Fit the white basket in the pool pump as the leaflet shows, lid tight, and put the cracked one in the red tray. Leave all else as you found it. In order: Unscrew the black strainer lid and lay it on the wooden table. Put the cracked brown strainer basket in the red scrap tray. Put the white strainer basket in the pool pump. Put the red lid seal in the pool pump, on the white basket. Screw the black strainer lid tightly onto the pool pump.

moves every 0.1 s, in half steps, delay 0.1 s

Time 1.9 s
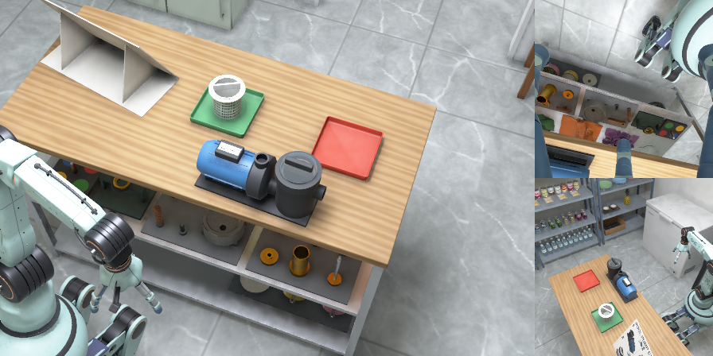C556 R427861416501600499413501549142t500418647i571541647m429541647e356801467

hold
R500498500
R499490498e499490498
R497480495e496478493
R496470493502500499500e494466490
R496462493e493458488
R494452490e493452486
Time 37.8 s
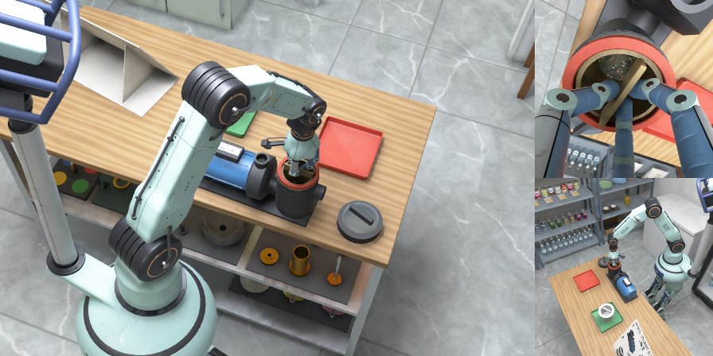C556 R527867511500600500538500592010t500486647i511506647m490506647e479748466

Ri494496499m500499499
Rt500502500i498498499m503498499
Rt500507497i492495495m510494495
Rt500513494i486492490m516491490
Rt500516491i481489486m519489486
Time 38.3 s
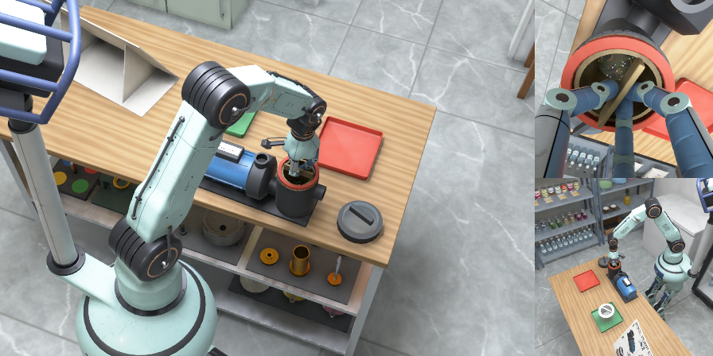C556 R527867511500600500538500592004t500486647i507504647m494504646e479748466

R500496500
R500478500t500515492m518489487
R500456500
R500440500
R500434500
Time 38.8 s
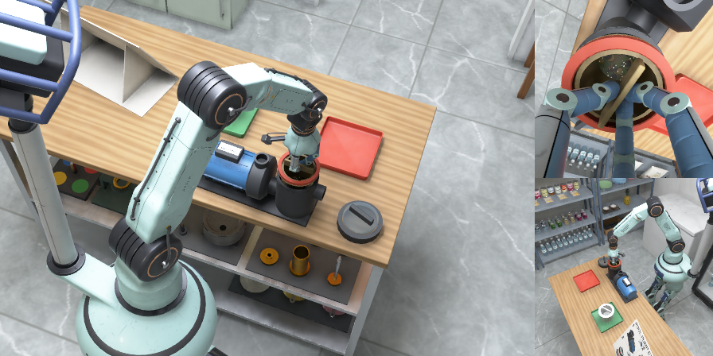C556 R527859511500600501538499592002t500487646i506504646m495504646e476745463

R502432500
R501434502
R500432502
R503426505500496500500
R513430514498494501500
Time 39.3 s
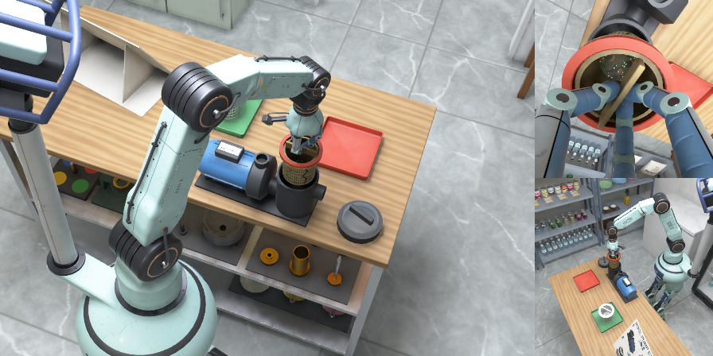C556 R527842511500600501538499593002t500487646i506504646m495504646e471741458

R524436529498492501500
R540466549500492500500
R551498562500492500500
R559518572500492500500
R563526577500492500500
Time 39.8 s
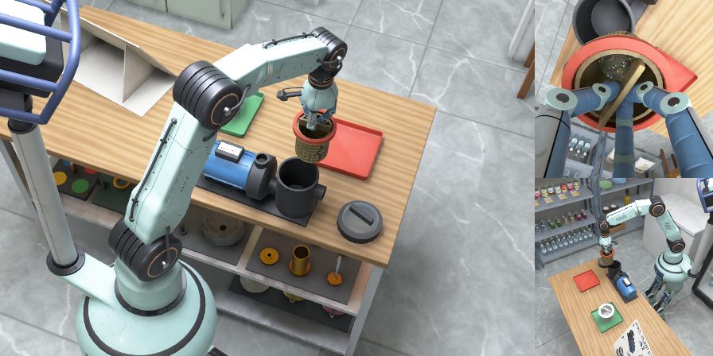C556 R537832523500600500531501595002t500487646i506504646m495504646e475745463

R564530575502494499500
R564530575502494499500
R564530575502492499500
R560534574500492498500
R551550562500492498500
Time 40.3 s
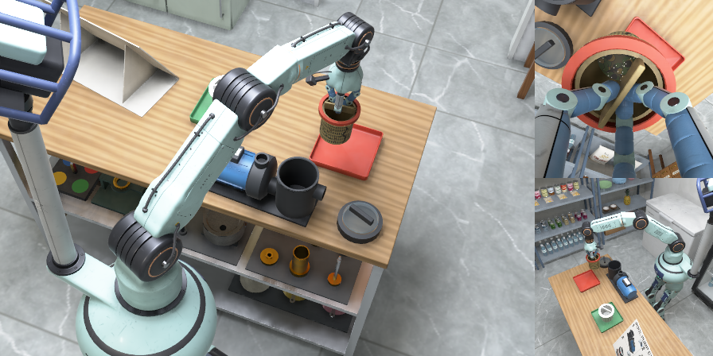C556 R554840544499600500524501597002t500487646i506504646m495504646e492767480

R540572547502492499500
R529588534502492499500
R518596521502492499500
R510598511500492498500
R505594505500492500500
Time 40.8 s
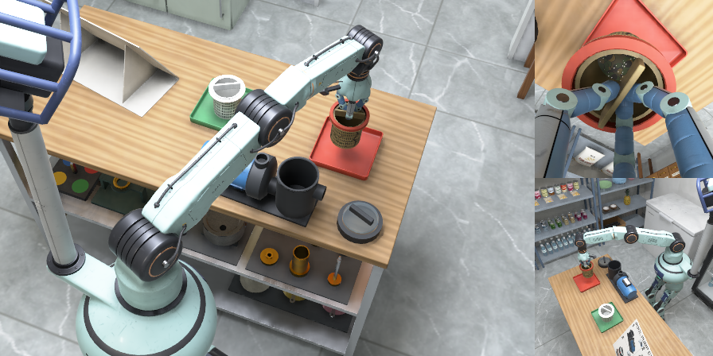C556 R562862554500600500517500599002t500487646i506504646m495504646e502795491

R501582502500494500500
R502560500502496499500
R500540500
R500524500500500500500
R500512500
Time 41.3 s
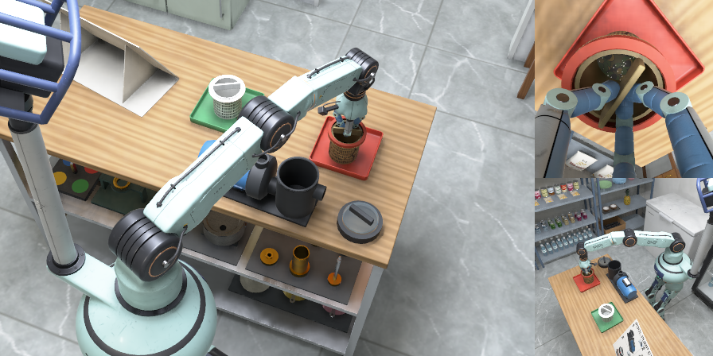C556 R563880554500600500512500599002t500487646i506504646m495504646e503802492

hold
hold
R500500500
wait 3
R500500500
hold
hold
Ri483490487m517489487
Rt500510495i489492492m511492492
Rt500503499i498498498m502498498
Rt500499500i503501500m497501500
Rt500497500i505502500m495502500
Rt500495500i507503500m493503500
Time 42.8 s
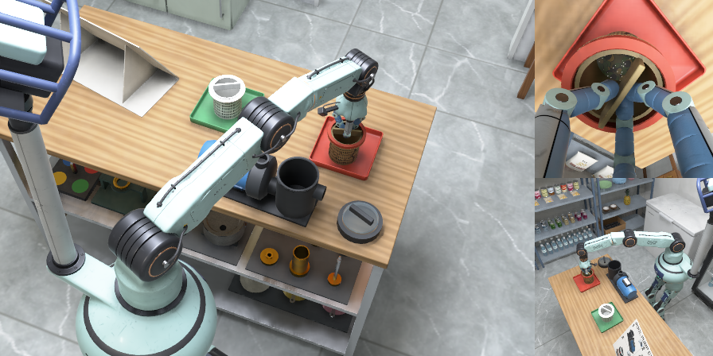C556 R563880554500600500513500599006t500485647i508505646m493505646e504803492

Rt500484499i518509500m482509500
Rt500488500i514508501m485508501
Rt500494500i510505501m490505501
hold
Ri501500500
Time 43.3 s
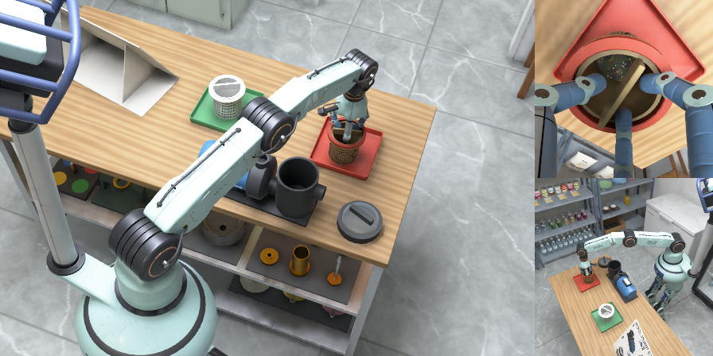C556 R563880554500600500513500599038t500473646i523513647m477513646e504803492

R500496500t500501500i499500500
R500478500500498500500m501500500
R498456501500496500500
R493436504500494500500
R479428509500494500500
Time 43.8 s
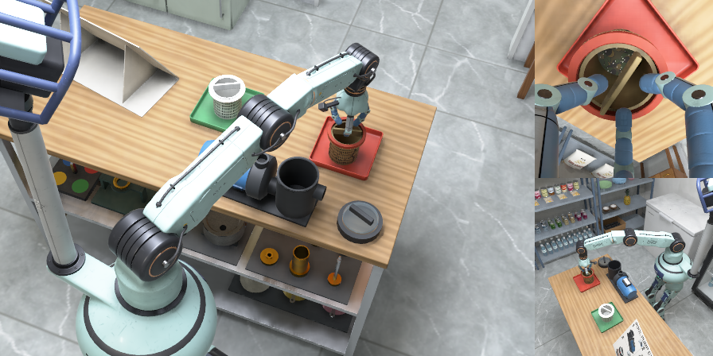C556 R562873555500600500510500599036t500474646i523513647m477513646e503801492

R454436522500492500500
R430454534500492500500
R414476541500492500500
R407494543500492502500
R409504542500492502500
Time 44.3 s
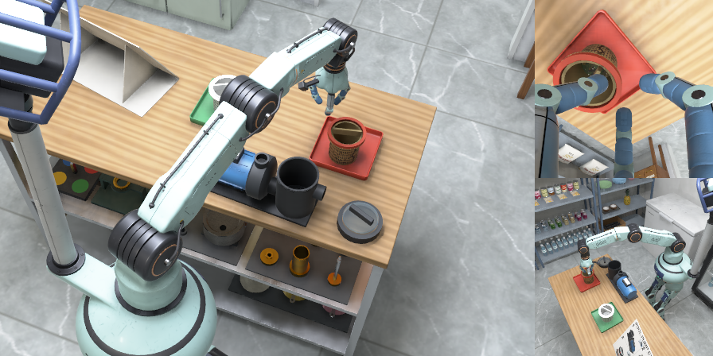C556 R545861563500600500503499600036t500474646i523513647m478513646e494787494

R409506544500492500500
R407508543500494500500
R407508545500494500500
R407508545500494502500
R411506544500494502500
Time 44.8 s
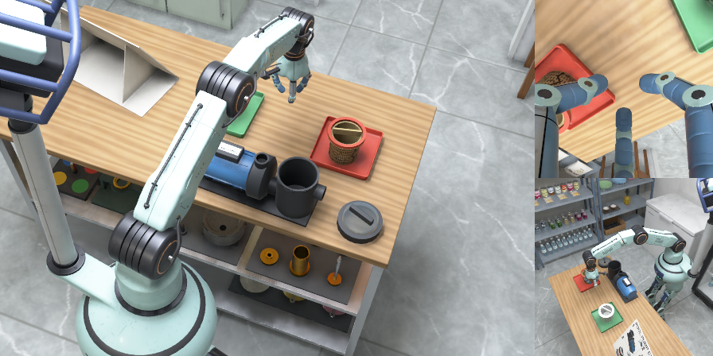C556 R519863575500600500497500600036t500474646i523513647m478513646e481781499

R409508542500492500500
R409508542500492500500
R407508545500494500500
R409508544500494500500
R411508542502492500500
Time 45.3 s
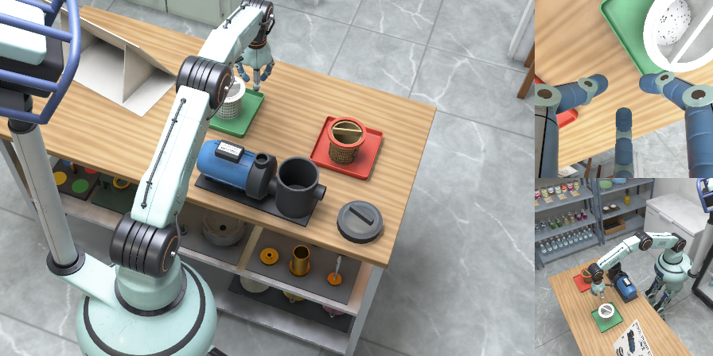C556 R491865588501600500489500599036t500474646i523513647m478513646e466784507

R421506538501494502500
R437506530500496502500
R456504520500496500500
R479502511
hold
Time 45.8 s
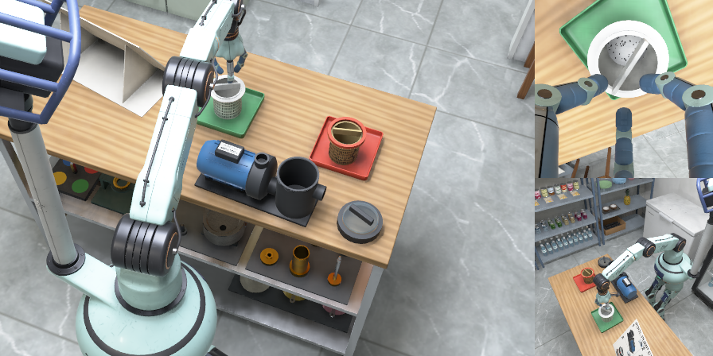C556 R477866595500600500485500599036t500474646i523513647m478513646e460789511

hold
R500502500
R495516503
R491532504
R491544504500498500500
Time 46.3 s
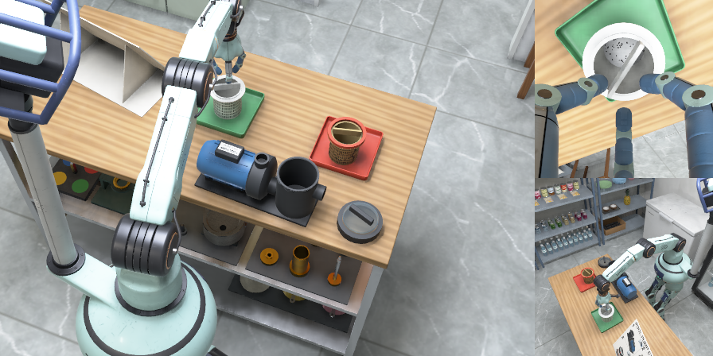C556 R476869595500600500485500599036t500474646i523513647m478513646e459790512

R495546503
R500542500
R500534500
R500520500
R500506500
